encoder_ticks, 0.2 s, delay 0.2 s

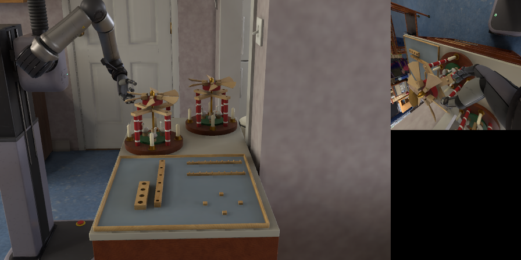R joints 133 -8 47 118 99 86 141, 404 -71 186, 71 -71 1, -20 -22 -95, 49, tips 13 8 104, 20 70 105, 5 70 105, -8 34 55. Torso joints 767. Base. Camera 604 -1606 598, 3 94 -35, 100 -3 -1
3564,1955,2586,3392,3169,3030,3648,49,13,8,104,20,70,105,5,70,105,-8,34,55,767,0,0,2048

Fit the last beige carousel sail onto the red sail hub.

3620,2050,2619,3532,2955,2872,3496,50,13,9,104,20,71,105,5,71,105,-8,34,55,767,0,0,2048
